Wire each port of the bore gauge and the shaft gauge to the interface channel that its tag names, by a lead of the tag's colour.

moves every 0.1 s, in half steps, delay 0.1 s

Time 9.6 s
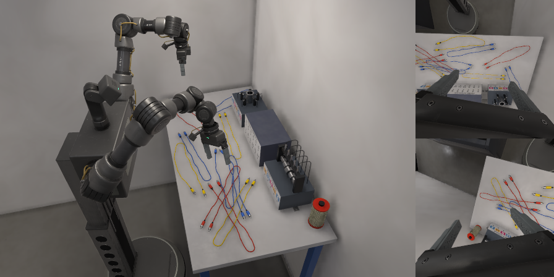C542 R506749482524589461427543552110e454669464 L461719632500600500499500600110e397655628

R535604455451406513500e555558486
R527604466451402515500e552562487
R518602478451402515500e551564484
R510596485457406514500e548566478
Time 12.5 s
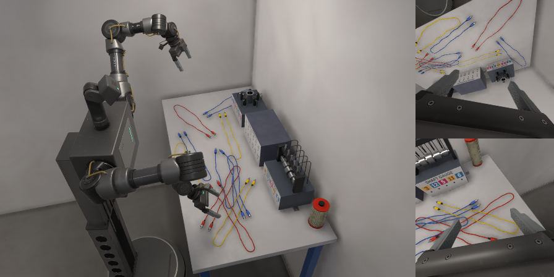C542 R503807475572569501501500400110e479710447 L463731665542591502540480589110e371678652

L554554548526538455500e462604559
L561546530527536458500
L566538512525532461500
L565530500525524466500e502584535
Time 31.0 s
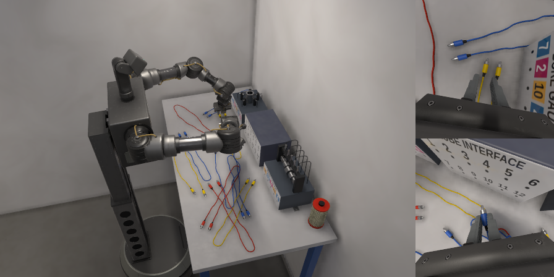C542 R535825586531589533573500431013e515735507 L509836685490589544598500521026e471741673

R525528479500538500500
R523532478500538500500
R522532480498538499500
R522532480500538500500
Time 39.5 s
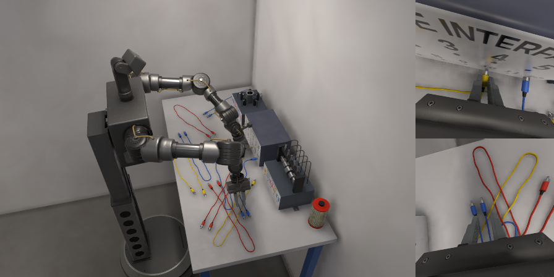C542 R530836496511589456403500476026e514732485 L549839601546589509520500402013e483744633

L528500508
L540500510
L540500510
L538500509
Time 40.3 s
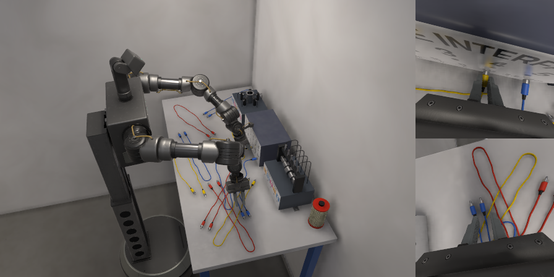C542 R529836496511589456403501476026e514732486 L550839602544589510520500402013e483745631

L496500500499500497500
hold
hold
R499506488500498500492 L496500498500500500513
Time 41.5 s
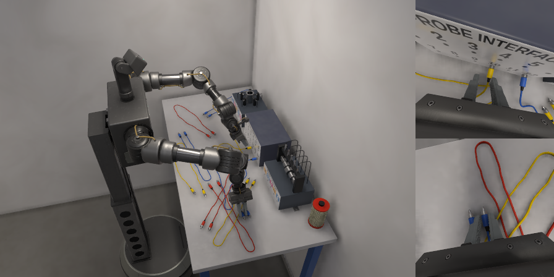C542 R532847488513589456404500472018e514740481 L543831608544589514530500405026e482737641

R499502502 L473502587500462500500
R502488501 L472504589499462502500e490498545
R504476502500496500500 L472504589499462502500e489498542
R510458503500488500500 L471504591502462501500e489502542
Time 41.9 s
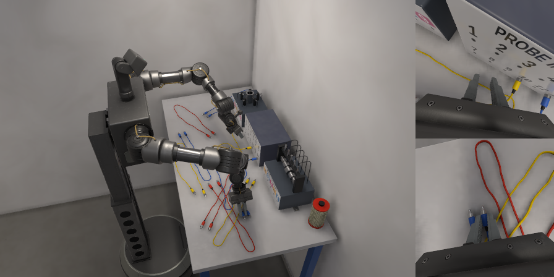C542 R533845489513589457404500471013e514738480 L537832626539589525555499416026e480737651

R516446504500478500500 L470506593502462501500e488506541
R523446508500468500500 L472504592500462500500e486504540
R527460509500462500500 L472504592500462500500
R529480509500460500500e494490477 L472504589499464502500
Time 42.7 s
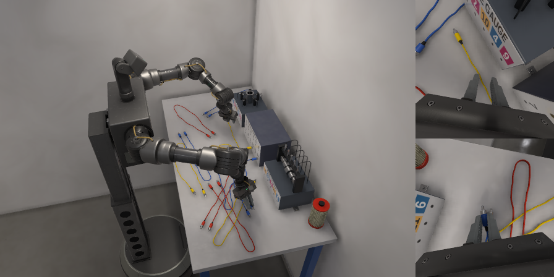C542 R544834492532589468430500428013e511732470 L525834664519589541590500457026e473739668

R527500509500458500500e486518457 L467506589500462500500
R528498512501458498500e481524450 L470508588500464500500
R528500512501460498500e481522454 L472510580500466500500
R528500510500460500500 L479508561500472500500
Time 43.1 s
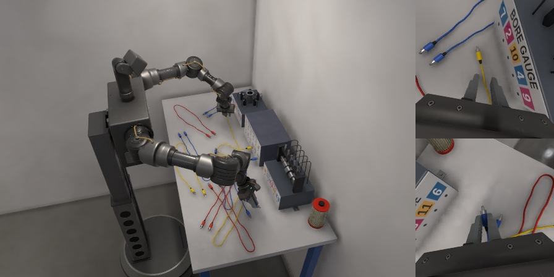C542 R548835494540589478451500413013e509735464 L519835680509589544598500479026e470741674

R528500510500458500500 L486506540500482500500
R527500509500458500500 L492504520500490500500
R526498511500458500500
R526500511500460500500
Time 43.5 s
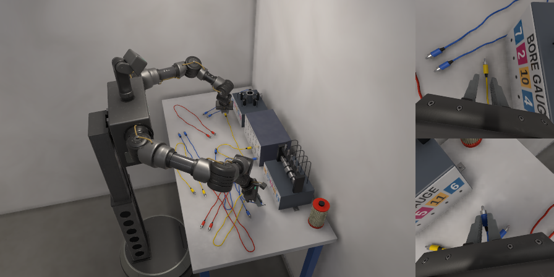C542 R555835496544589490479499402013e506736457 L517836687504589545600500492026e468742677

R526504511502460501500
R526512511502460501500
R523520512501460498500
R518520509501468498500e492522489
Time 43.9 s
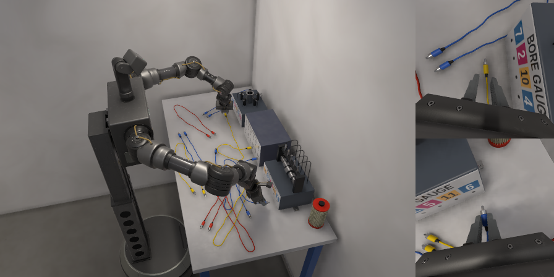C542 R560837499545589505511500401013e503737453 L517836687504589545600500492026e468742677

R513514505501478498500e492522489
R506506501500490500500e495516493 L500500500
Re500502500
R497500501
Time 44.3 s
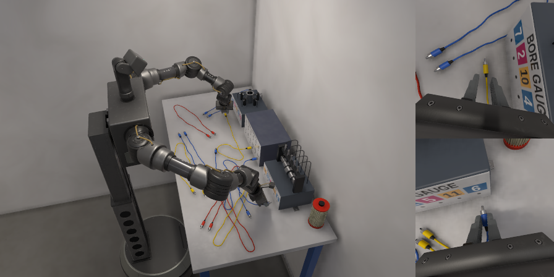C542 R562839500544589509521500402013e502740451 L517836687504589545600500492026e468742677

hold
hold
hold
R524500506501500498500
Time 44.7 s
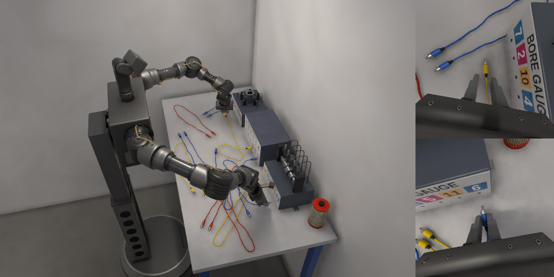C542 R562839500544589509521500402013e502740451 L517836687504589545600500492026e468742677

R544498511502500496500
R542498511
R526500507
R521500504
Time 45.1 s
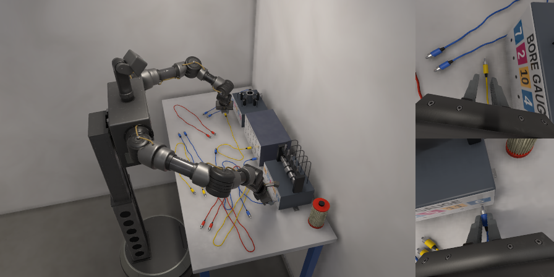C542 R570839502546588510521500402013e505741456 L517837687504589545600500492026e468742677

R523500503499500497500
R523498503500500496500
hold
hold
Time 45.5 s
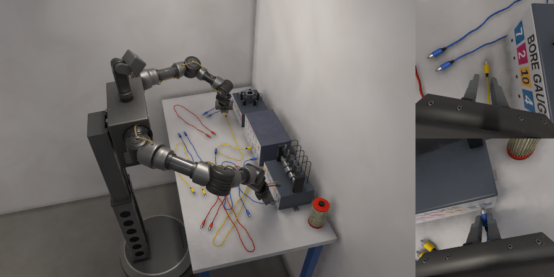C542 R571839502545589510521500402013e505742458 L516836687504589545600500491026e468742677

R531500505
R541500508
R544502507
R545502508503502490500
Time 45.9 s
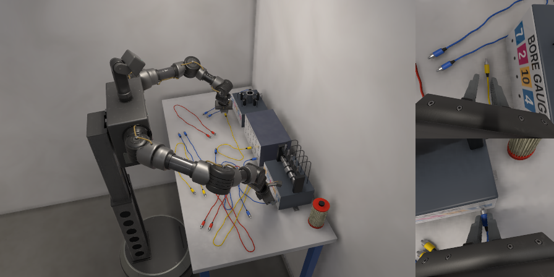C542 R571839502544590509521500402013e506742459 L515835687505589545600499491026e468742677

R544502507
R535502507502502492500
R517502502501502494500
R500500500500500496500
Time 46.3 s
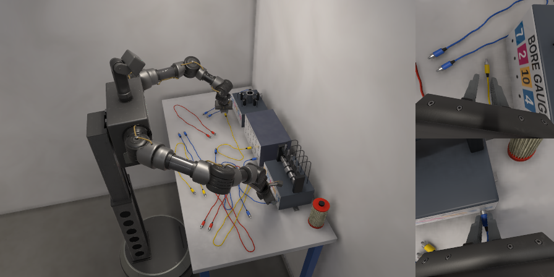C542 R572839502544589509521500402013e506742460 L516836687504589545600499491026e468742677

R496500498501500498500
R497500501
R497500501 L498498499
R498500499
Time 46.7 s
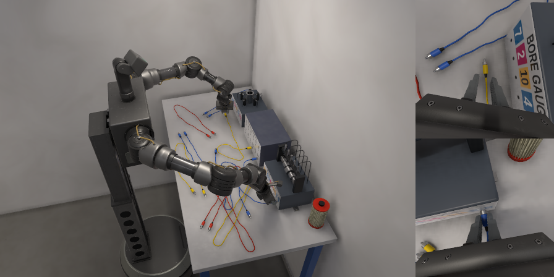C542 R572839502545589510521500402013e506742458 L517836687504589545600500492026e468742677

L502502501500502500508
L502508510
L500516518500502500500
L500528530500502500500
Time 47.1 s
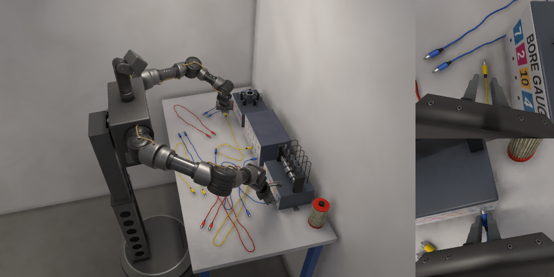C542 R572839502545589510521500402013e506742457 L517838688504589545600500491033e468743677

R496500498 L502538535500504500500
L500538530
L501532516
R496500498 L499522506
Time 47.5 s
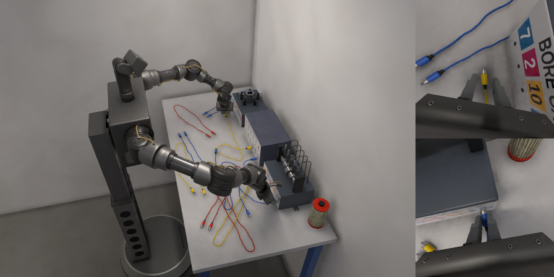C542 R572839502545589510521500402013e505742457 L518846695505589545599500489034e467749677

R496500500 L497514501
hold
hold
hold
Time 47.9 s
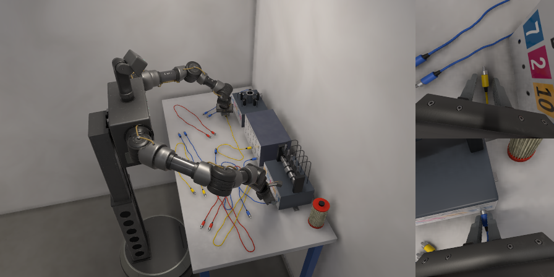C542 R572839502545589510521500402013e505742457 L518848695505589545599500489034e467750677

L499498502500500500466
hold
hold
hold
L498500499
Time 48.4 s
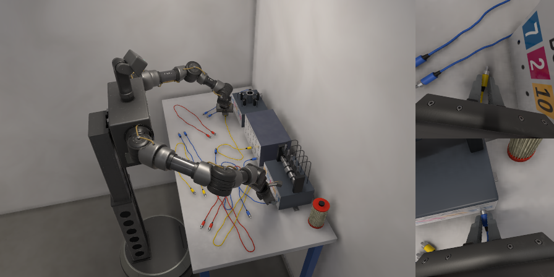C542 R572839502545589510521500402013e505742457 L518848695505589545599500489013e467750677

hold
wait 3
R496500500500500500513 L498490499
R496498500 L498476499500504500500
R492490498 L501454498500510500500e493458519
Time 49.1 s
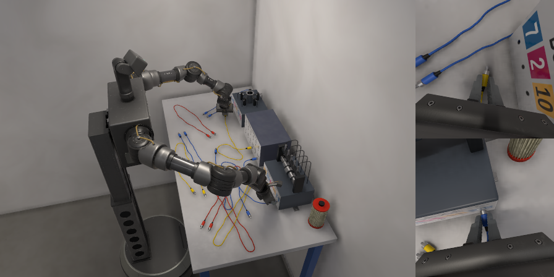C542 R572839502545589510521500402020e505742457 L518846695505589545599500488013e467748678

R489476499 L502442496500520500500e489446526
R478464500500498500500 L504440497500528500500
R469462504500494500500 L503454495500534500500
R465472515500484500500 L503472495500536500500
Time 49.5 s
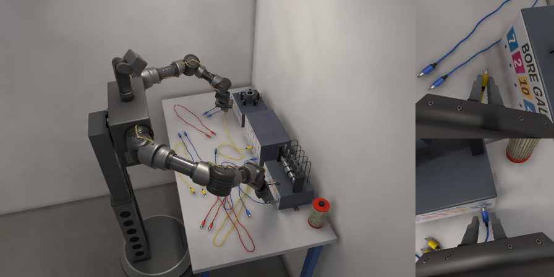C542 R568834502545589510522500402026e504738453 L518835694512589544596500473013e463738684

R466486530499472502500 L505488494500538500500
R468498540499464502500 L505498494500538500500
R470504545500462500500 L507500495500538500500
R469506547500462500500 L505500494498538499500
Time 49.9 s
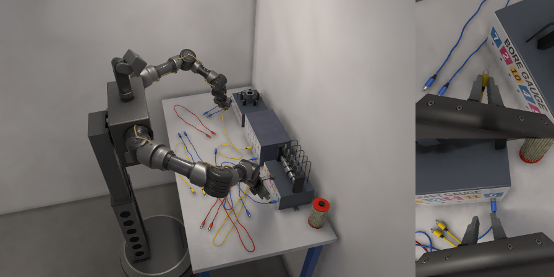C542 R562831508542589519541499409026e503737451 L519833693524589539585501448013e458735690

R467506546502460501500e504494509 L504500493498540499500
R466504548502460501500 L502500492500540500500
R467504546500460500500 L502502492500538500500e469508529
R469504547500460500500 L505502491500538500500
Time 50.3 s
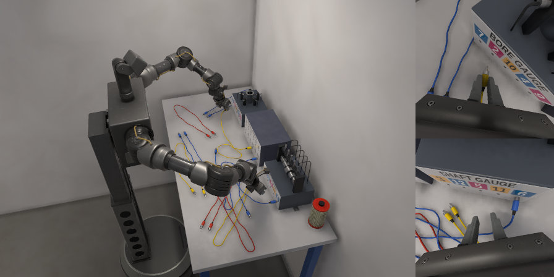C542 R555833518535589530565500424026e504736453 L520833691533589531567501426013e453735696

R469506547499460502500 L504506493500538500500
R467508546499462502500 L502508492500538500500
R468506544500462500500 L502510492498538499500
R466508543500462500500 L503516490498538499500
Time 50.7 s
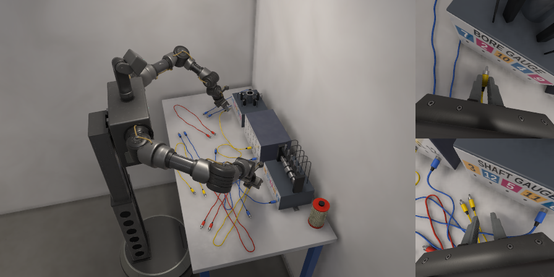C542 R548834528525589538584500446026e506736457 L521834690540589521544501410013e448736700

R468510540500464500500 L502522492500534500500e477524517
R474512532500472500500 L501522494500528500500
R484510521500480500500e503514508 L501516498500518500500
R493504510 L501506498
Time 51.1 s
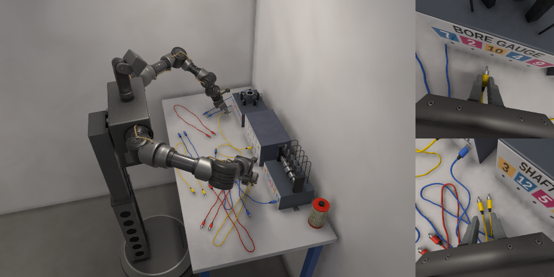C542 R542836535516589542594499466026e507738461 L521838688544589511523500403013e445740702

L499502497500504500500
hold
hold
L522500505499498497500
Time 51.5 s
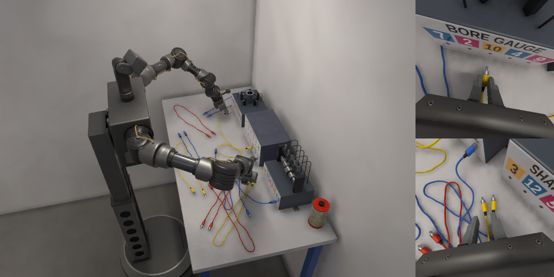C542 R542837536514589543595500469026e507738461 L521839688544589509520500402013e444740702

L545498510500498496500
L542498506
L528500503
L521500502501500498500
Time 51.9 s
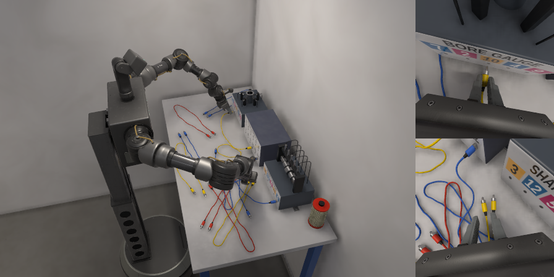C542 R542837536515589543595500469026e507738461 L528839689546588510521500402013e449741699

L522498505
L520496506
L518498505
L517498502
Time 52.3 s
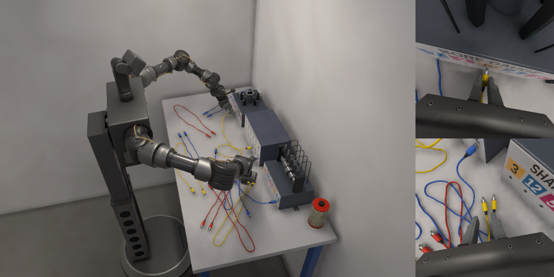C542 R541836536515589543595499469026e507738461 L530839690545589509521500402013e450742697

hold
L519498503
L529498506501500498500
L541500508
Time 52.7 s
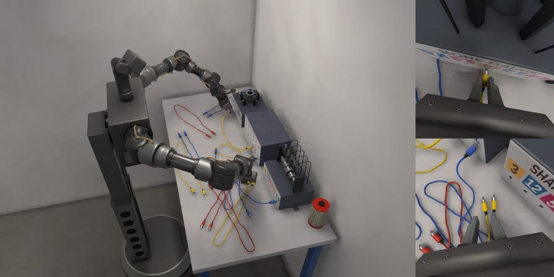C542 R541836536515589543595499469026e507738461 L530839690545589510521500402013e451742697

L544502507501498489500
L539504507503498481500
L539502507501500485500
R510506503 L535500507500500496500
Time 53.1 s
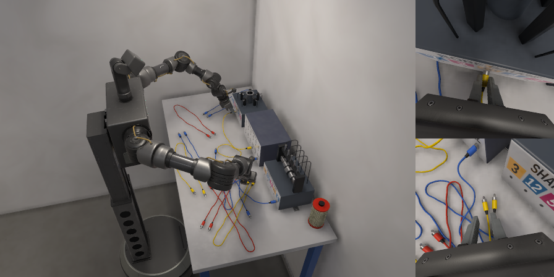C542 R540836536515589543595499469026e507738461 L532839690547588510521500402013e451743696

L517500502500498500500
L499500497501498498500
L495500497
R501500503 L495500497498500499500
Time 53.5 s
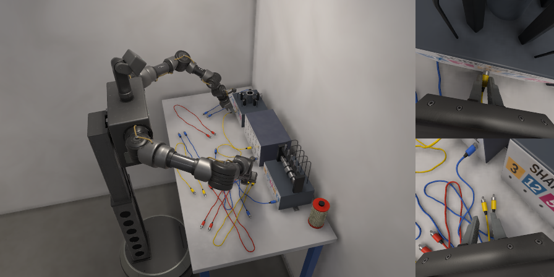C542 R542837536514589543595500469026e507738461 L532839690545589511521501402013e450742698

hold
hold
R502508513 L496500498
R504516527502502501500
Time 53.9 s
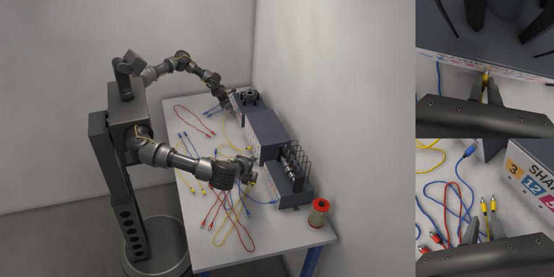C542 R542837536515589543595499469026e508739462 L532839690546588510521500402013e450742697

R505526539500504500500
R504532536500506500500 L495500497
R501534523
R501532507500502500500
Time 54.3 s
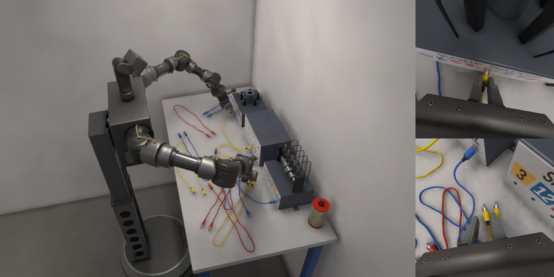C542 R543843543515589543594500466026e510744469 L532839690546588510521500402013e450742698

R500524500
R499516497
R498508499
hold
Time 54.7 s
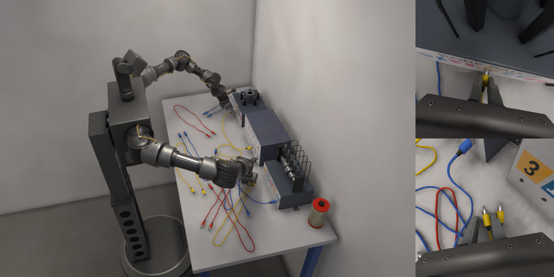C542 R543848544515589543594500466026e510747470 L532839690546588510522500402013e450742698

hold
R498498499500500500474
hold
hold
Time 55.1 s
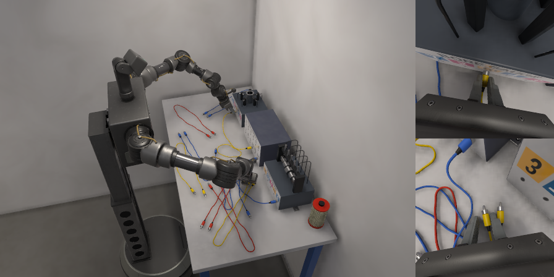C542 R543848544515589543594500466026e510747470 L532839690546588510521500402013e450742698

hold
hold
hold
hold
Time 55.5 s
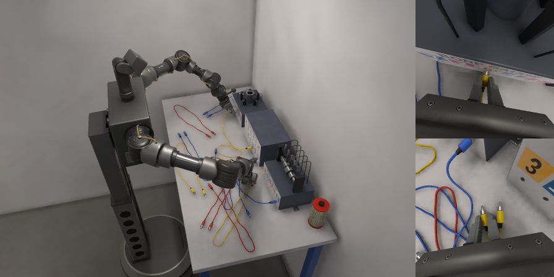C542 R543848544515589542594500466013e510747470 L532839690546588510522500402013e450742698

hold
R496498498
hold
hold
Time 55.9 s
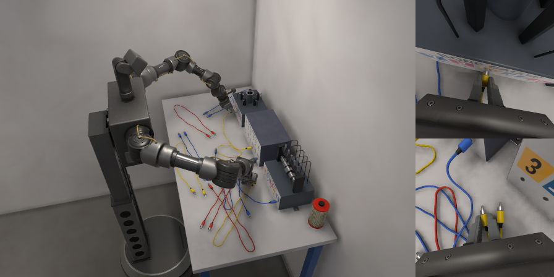C542 R543848544515589542594500466013e510747470 L532839690546588510522500402013e450742698

hold
hold
R499488502 L494500499499500502513
R498472504501504498500 L494498499
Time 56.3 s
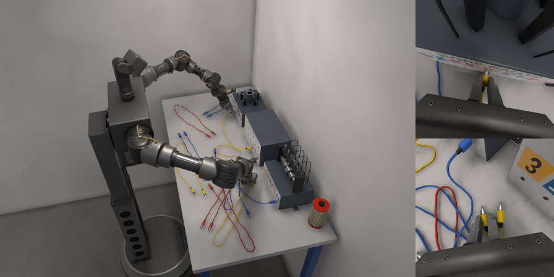C542 R543847544515589542594500466013e510746470 L532839690546588510522500402013e450742698

R499448515501512498500 L490488497
R498434530500520500500 L486476497
R500436547500528500500 L477464497500498500500
R500456556500534500500e516474551 L469462499499492502500
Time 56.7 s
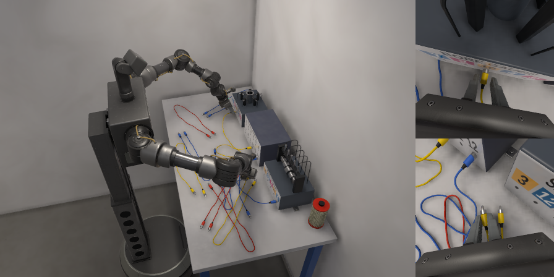C542 R543836548520589541590500456013e511740471 L530836689545589510522500402026e448739700

R501476564499538502500e519484564 L471470503497482505500
R502490562500540500500 L477486506496472507500
R502498562500540500500 L483498507495466509500
R501502559500540500500 L485502508497462510500e522494484
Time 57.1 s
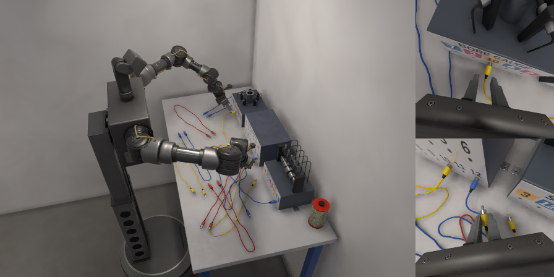C542 R543832561530589534574500433013e514739485 L524831690540590515536499407026e447736700

R501502559500540500500 L485502508496460512500e525496482
R500504561500540500500 L484502510495460509500e523496483
R500506561498540499500 L481504510494462508500e517504484
R499508563498540499500 L484502510494462508500
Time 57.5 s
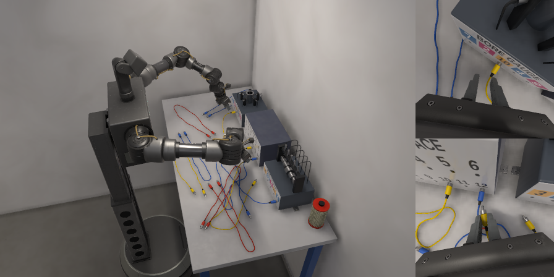C542 R543833572537589526556501417013e515741499 L521832692530593521558499419026e451736697

R498518560500540500500 L482504509493460510500
R496526555500538500500 L485502508494460508500
R498526542500530500500 L486502506493462505500
R499520529500520500500 L484502505493462505500
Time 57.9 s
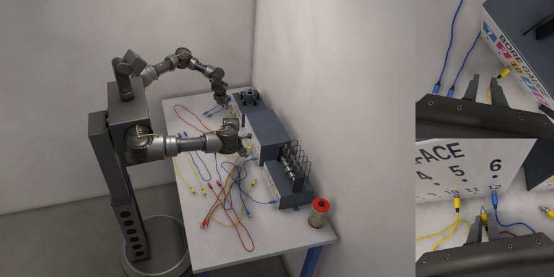C542 R543837586543589512527500404013e512748523 L517832694518596523581499441026e454737694

R500510513501510498500 L483502507495460506500
L486500506496460503500
L486500506499460502500
L485500508500460500500
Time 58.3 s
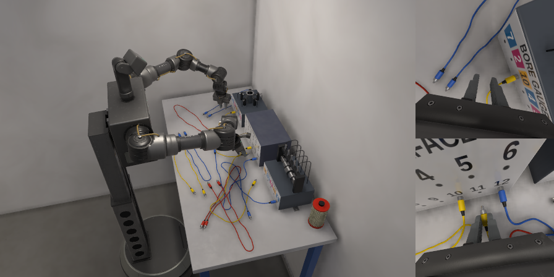C542 R543839588545589510521500402013e510749526 L514833695509597523594500466026e456739693

L485502508500460500500
L484502510500460500500
L485502508497460501500
L486502506497460501500e509496491
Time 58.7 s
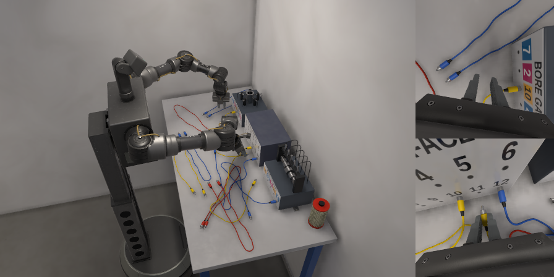C542 R543839588545589510521500402013e510749526 L511833697501597524600500495026e456741692

L484502505500460500500e512490490
L486500506500460500500e506492492
L486500506500460500500e509494491
L483502507500460500500e509486491
